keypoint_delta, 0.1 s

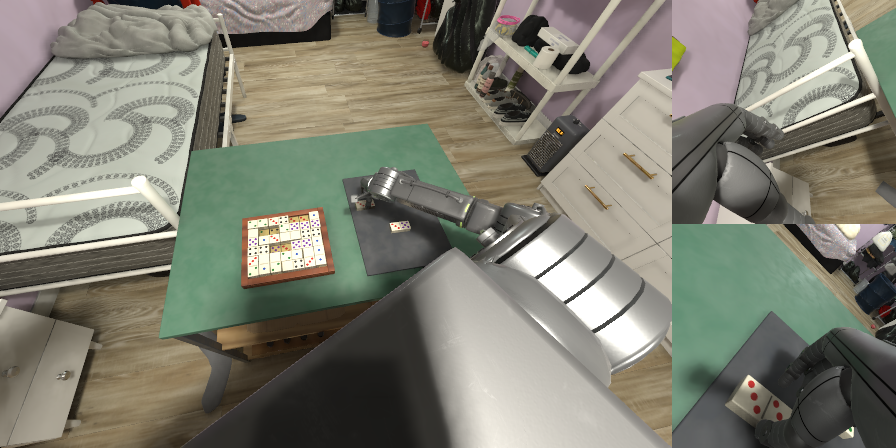R 94 654 517, 0 100 0, -17 0 98, 21, tips 12 16 104, 13 63 105, 6 37 62, -9 34 56, -18 33 50. L -516 283 36, 0 100 0, 57 0 -82, 81, tips 13 10 103, 18 -89 104, 3 -90 105, -11 -90 102, -24 -88 86. Base. Head -35 57. Camera 1417, 0 84 55, 100 0 0

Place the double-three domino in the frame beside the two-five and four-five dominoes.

R500509500499500504501500495t500501500i500500500m500500500l500500500 L500500500 B500500500
